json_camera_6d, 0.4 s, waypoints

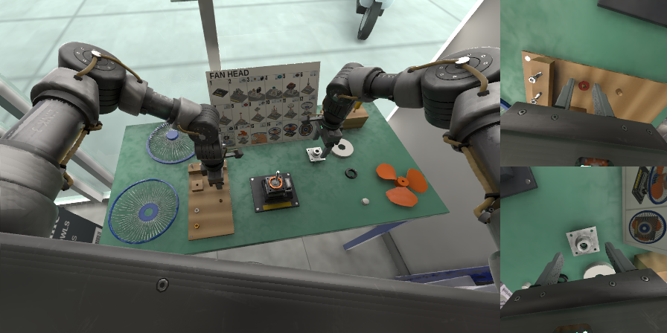R 267 -78 782, 0 53 85, -15 -84 52, 78. L -115 55 755, 0 53 85, 15 84 -53, 34. Camera 695, 0 -53 -85
{"right": {"position": [0.267, -0.078, 0.782], "rotation": [-0.988, 0.130, -0.082, -0.154, -0.837, 0.525], "gripper": 0.078}, "left": {"position": [-0.115, 0.055, 0.755], "rotation": [0.989, -0.129, 0.079, 0.151, 0.837, -0.525], "gripper": 0.034}}

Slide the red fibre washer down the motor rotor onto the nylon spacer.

{"right": {"position": [0.267, -0.078, 0.782], "rotation": [-0.988, 0.130, -0.081, -0.153, -0.837, 0.525], "gripper": 0.078}, "left": {"position": [-0.115, 0.056, 0.755], "rotation": [0.989, -0.129, 0.079, 0.151, 0.837, -0.526], "gripper": 0.000}}
